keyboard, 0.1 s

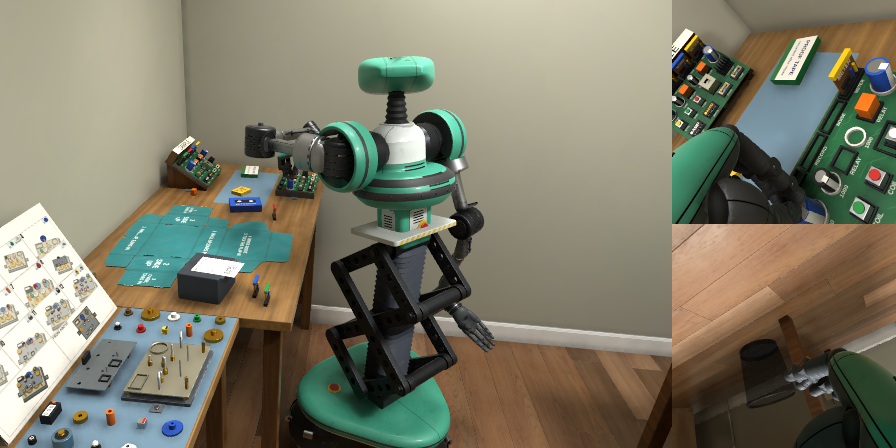R 592 1095 1532, 39 1 -92, 61 75 26, 96, tips 15 -12 123, 21 106 124, 4 106 125, -13 107 122, -28 104 102. L -126 667 1923, 0 100 0, 83 0 -55, 0, tips 15 -41 125, 24 -51 126, 6 -51 126, -10 -40 66, -21 -39 60. Base. Camera 1546, 3 41 91, 100 -7 0

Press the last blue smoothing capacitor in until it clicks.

L> f4 thumb 0 1 1 index 1 -1 1 ring 0 1 -1 little 0 0 -1
